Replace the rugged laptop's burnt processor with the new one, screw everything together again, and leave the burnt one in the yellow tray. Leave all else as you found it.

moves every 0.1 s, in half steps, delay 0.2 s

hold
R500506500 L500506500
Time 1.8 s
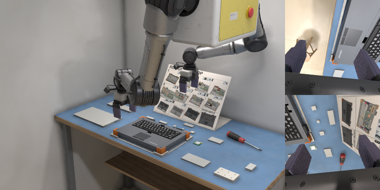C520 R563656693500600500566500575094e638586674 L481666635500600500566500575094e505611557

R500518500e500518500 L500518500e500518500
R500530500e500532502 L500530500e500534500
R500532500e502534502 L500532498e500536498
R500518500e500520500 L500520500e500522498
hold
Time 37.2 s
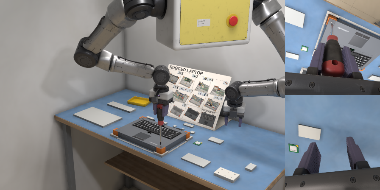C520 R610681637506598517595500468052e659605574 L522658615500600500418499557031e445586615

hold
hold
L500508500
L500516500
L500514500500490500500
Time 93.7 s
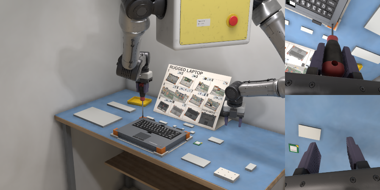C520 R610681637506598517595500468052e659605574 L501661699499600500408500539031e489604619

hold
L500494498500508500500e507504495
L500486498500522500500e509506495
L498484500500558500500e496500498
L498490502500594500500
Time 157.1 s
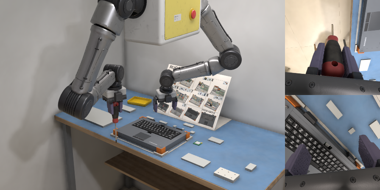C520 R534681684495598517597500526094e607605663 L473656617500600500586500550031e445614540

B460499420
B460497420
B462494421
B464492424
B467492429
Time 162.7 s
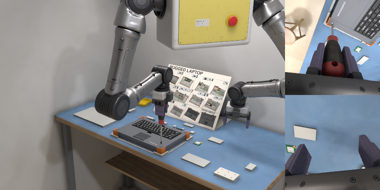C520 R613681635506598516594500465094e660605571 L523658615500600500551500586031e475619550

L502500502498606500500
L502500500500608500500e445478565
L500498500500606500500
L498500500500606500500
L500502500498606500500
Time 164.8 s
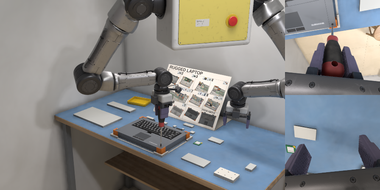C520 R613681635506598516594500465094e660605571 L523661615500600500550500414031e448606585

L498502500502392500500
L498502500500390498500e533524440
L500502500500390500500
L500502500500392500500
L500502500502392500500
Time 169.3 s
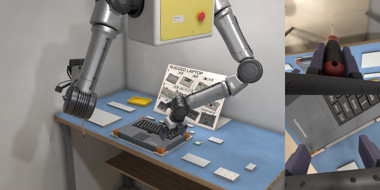C520 R532690627481593533587500550094e611605608 L431649615500600500452500587031e448613536

B545502566
B539500558
B532498548
B525498538
B517498527
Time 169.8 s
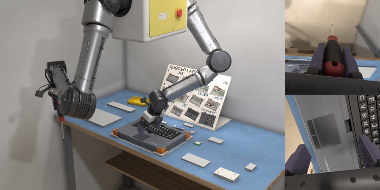C520 R506690643474593527571500570094e587605646 L411649606500600500431500572031e448613534

B509498514
hold
hold
hold
hold
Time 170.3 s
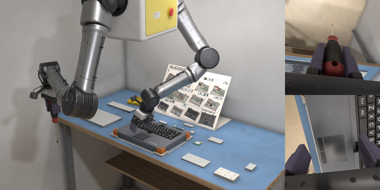C520 R497690648472593524565500576094e578606657 L406649603500600500425500566031e449613534

hold
hold
R502516498
R503532496
R503540496500502500500
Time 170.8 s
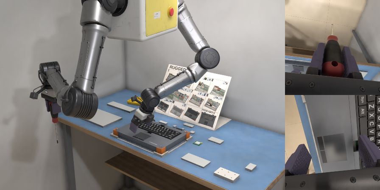C520 R498690648472593524565500576094e578605657 L406649603500600500425500566031e449613534

R503540496
R502530498 L500500500
R500518500
hold
hold
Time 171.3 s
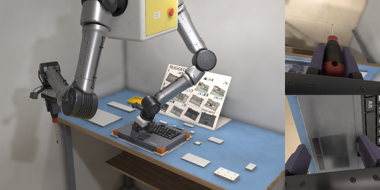C520 R498699647472593525566500575094e574608656 L406649603500600500425500566031e449613534

hold
R502500498500500500460
R500500498500500500460
R500500500500500500460
hold
R498500498500500500460
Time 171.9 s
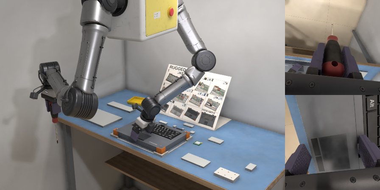C520 R498700647472593525566500575094e574608656 L406649603500600500425500566031e449613534

R498500498500500500490
R500498498500500500490
R500494498500500500490
R498488498
R498486498
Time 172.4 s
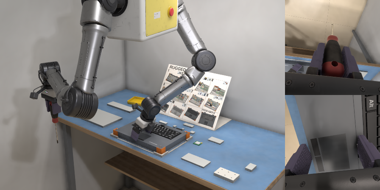C520 R499700647472593525566500575089e574608656 L406649603500600500425500566031e449613534

R498488498
R498492498500500502500
hold
hold
hold
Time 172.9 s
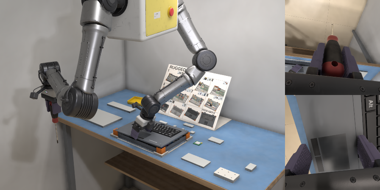C520 R498698647472593524566500575089e575607656 L406649603500600500425500566031e449613534

hold
R500500500
R500502500
R500506500
R500508500
R500508500
R500508500
hold
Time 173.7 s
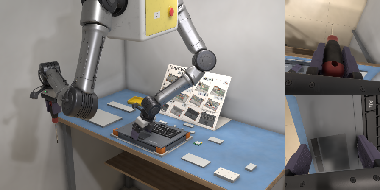C520 R498699647472593525566500575089e574608655 L406649603500600500425500566031e449613534

hold
R500502500498500500510
hold
hold
hold
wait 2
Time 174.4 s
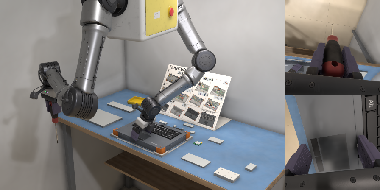C520 R498700647472593525566500575094e574608655 L406649603500600500425500566031e449613534

R502498500 L502500500500502500500
R500488500 L507500505500516500500
R500476502 L515500510500534500500
R502462518498504498500e520490516 L528498517500560500500
R505454540498510496500e525490527 L539498523500582500500
R504460570496516497500 L546500529500598500500
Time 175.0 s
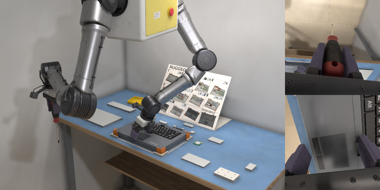C520 R498697647471593524566500575094e575607656 L408649604500600500434500575031e447612533

R507470594491522495500 L548500530500604498500
R509476612489528493500 L550500530500606498500
R508478618491528493500 L550500530500606498500
R508480618491528493500e506500564 L548500528500606498500
R510480614491528493500e502500566 L548502530500604498500
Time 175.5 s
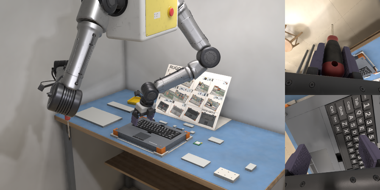C520 R500688667480595522577502563094e581605666 L420649612500600500515500599031e435608531

R509480612491528493500 L548506530500604500500
R508482602491526493500 L548510528500604500500
R505488576493520495500 L548514528500606498500
R504492550496512497500 L548514528500606498500
R503496524498506498500 L548514528500606500500
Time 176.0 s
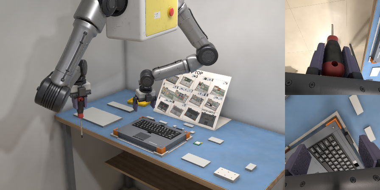C520 R503682696491598518591501541094e582605682 L433650619499600500590501543031e424606538

L548514528500604500500
L546514527498600500500
L541512525498592498500
L531506520500570498500
L520504512500544500500
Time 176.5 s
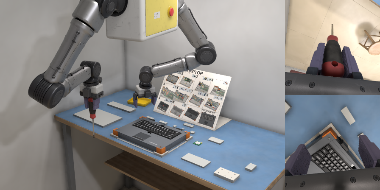C520 R503681703494598516593500536094e581605685 L446655627499600500586500450031e416606551

L509502505500522500500
hold
hold
hold
B499501499
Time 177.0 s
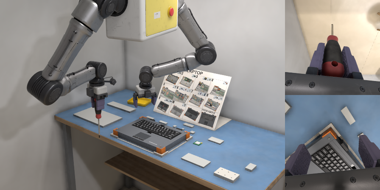C520 R503681703494598516593500536094e581605685 L450656630500600500561500421031e413606557

B495501493
B488502483
B480504470
B471505458
B462504447
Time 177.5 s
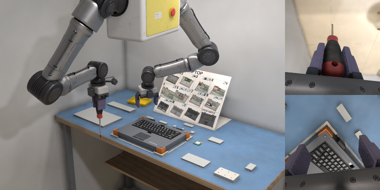C520 R508681701494598517594500533094e584605682 L453656630500600500559500419031e413606558

B455504438
R504500500 B450503431
B446500426
B444497423
B444495422
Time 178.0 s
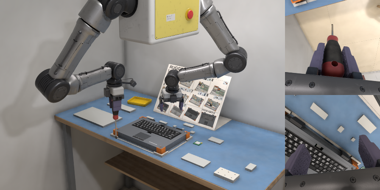C520 R543681684498598517599500512094e611605651 L473656626500600500540500408031e419606564

B445491423
B449488427
B454487433
B460486441
B467487450
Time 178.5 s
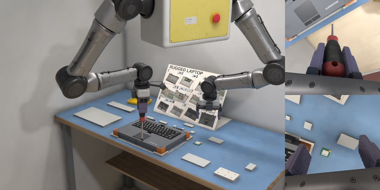C520 R588681656503598517599500483094e643605605 L505656620500600500513500401031e434606575

B475489461
B483491472
B491495485
L498498502
hold
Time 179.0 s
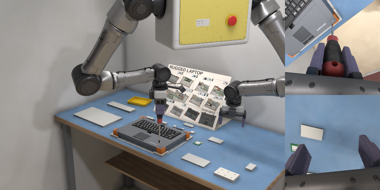C520 R610681638505598517595500469094e658605576 L522656615500600500498500400031e447606583

hold
hold
hold
hold
hold
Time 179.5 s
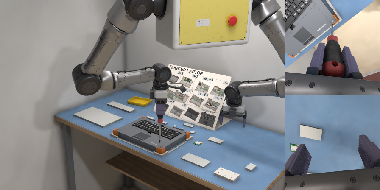C520 R610681638505598517595500468094e658605575 L522656615500600500498500400031e447606583

L504508500
L506516499500502500500
L506514499
L502508500
hold
hold
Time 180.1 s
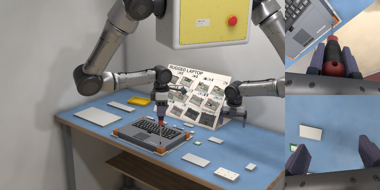C520 R610681638505598517595500468094e658605575 L523658615500600500497500400031e448607583

hold
L502508500
L502516500
L502514500500490500500
L500506500500476500500
L500506500500440500500
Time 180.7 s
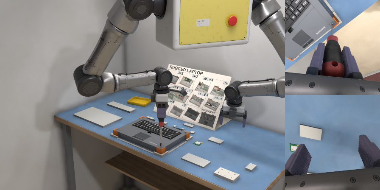C520 R610681638505598517595500468094e658605575 L523660615500600500497500400031e449607583

L498506500502406500500
L498506500502390500500
L498506500500388500500
L500504502500388500500
L498504500500378500500
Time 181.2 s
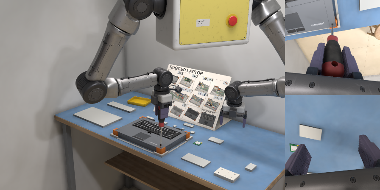C520 R610681638505598517595500468094e658605575 L523661615500600500555500416031e454612572

L498504500500376500500
L498504498500378500500e561520436
L500504498500378500500
L500504498500378500500
L500504498500380500500
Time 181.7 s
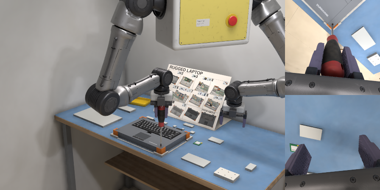C520 R610681638505598517595500468094e658605575 L523661616500600500600500500032e467618556

L500504498500382498500
L500502500500382498500e594504448
L500502500500378498500
L500502500500376500500e608492459
L502502498500386500500
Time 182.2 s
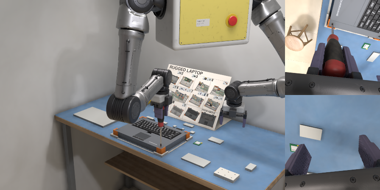C520 R610681638505598517595500468094e658605575 L523661615500600500552500586032e488621542

L500502498500424500500
hold
L498502498500486500500
hold
hold
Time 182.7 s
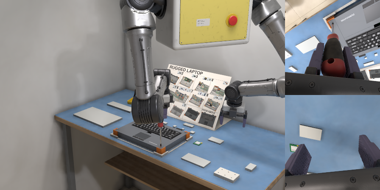C520 R610681638505598517595500468094e658605575 L523661615500600500483500599033e507619535

L498502500500496500507
L498502500500500500500
hold
L500502500
hold
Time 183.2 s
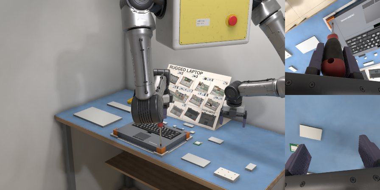C520 R610681638505598517595500468094e658605575 L523661615501600501483500599033e507619535

hold
L500502500498486500500
L500502500498474500500
L500502500500468500500
L500502498500466500500e530496494
L500502498500466500500
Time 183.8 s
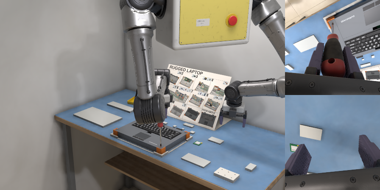C520 R610681638505598517595500468094e658605575 L523661615500600500474500597034e510618535

L500502500498470500500
L500502500498480500507
hold
hold
L500502498500500500507
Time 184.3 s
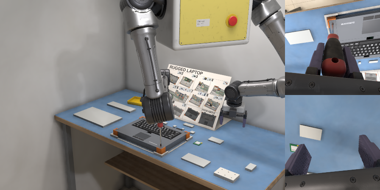C520 R610681638505598517595500468094e658605575 L523661615500600500450500587032e517617534

hold
hold
hold
L500502500500500500490
hold
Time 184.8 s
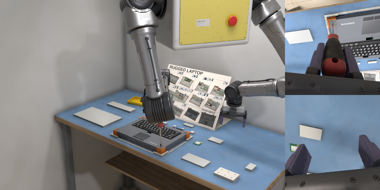C520 R610681638505598517595500468094e658605575 L523661615500600500450500586032e518617533

hold
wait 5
L500502502500550500500
L502504502500600500500e395520519
L500504502500622500500
L500504500500624500500
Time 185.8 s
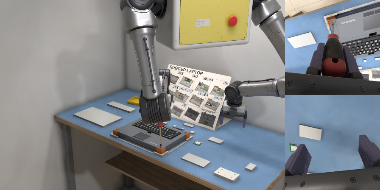C520 R610681638505598517595500468094e658605575 L523661615500600500471500596032e514618534

L500504500500624500500e384504544
L500504500502624500500
L500504502502626500500
L502504502502624500500
L502504502500624500500e411486567
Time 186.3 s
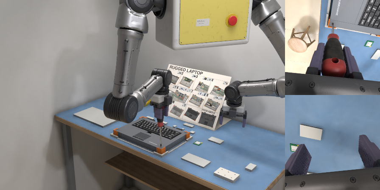C520 R609681638505598517595500468094e658605575 L523661615500600500574500568032e484620544

L502504502502624500500
L500504500502624498500
L500504500502626498500
L502504500500626500500
L502504500500624500500
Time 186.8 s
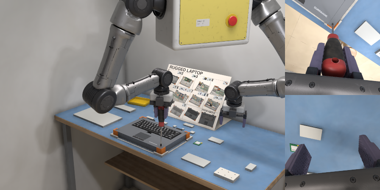C520 R609681638505598517595500468094e658605575 L523661615500600500593500463032e462616561

L500504500500624498500
L500504500500624498500
L500504500500624500500
L500504500502624500500
L500504500502624500500e475460574
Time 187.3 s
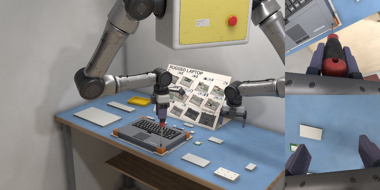C520 R609681638505598517595500468094e658605575 L523661615500600499506499400032e450609579

L500504500502624500500
L500504500500624500500
L500504500500624500500
L500504500502624500500
L500504500502624500500
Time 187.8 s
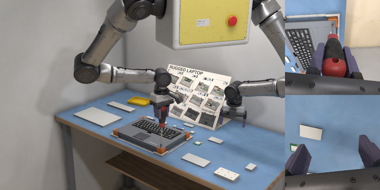C520 R609681638505598517595500468094e658605575 L523661615500600499413499451032e445599598

L498504502500624498500
L498504502500616500500
L500504500502574500500
L500504500502530500500
hold
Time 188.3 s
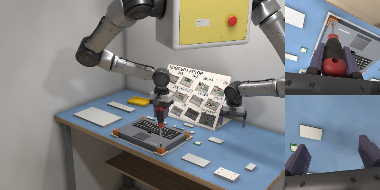C520 R609681638505598517595500468094e658605575 L523661615500600499415500553032e447586617

hold
L500504500502454500500
L500504500502406500500
L500504498504386498500
L500504500502384498500
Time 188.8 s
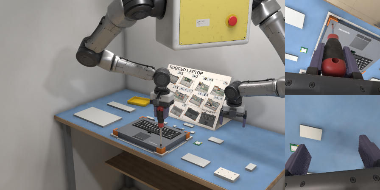C520 R610681638505598517595500468094e658605575 L523661615499600499407500537032e447587618

L500504500502382498500
L500504500502382498500
L500504500502384498500
L500504502500384498500
L500504502500384498500
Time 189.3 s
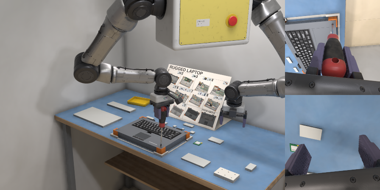C520 R610681638505598517595500468094e658605575 L523661615500600500423500437032e445599599

L500504500502384498500
L500504500502382498500
L500504500502382498500
L500504500502384498500
L500504500502384498500
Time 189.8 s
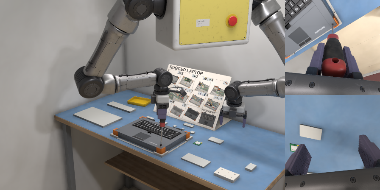C520 R610681638505598517595500468094e658605575 L523661615500600500518500402032e450608581

L500504500502384498500
L500504502500384500500
L500504502500382500500
L500504500502382498500e557518437
L500504498502384498500
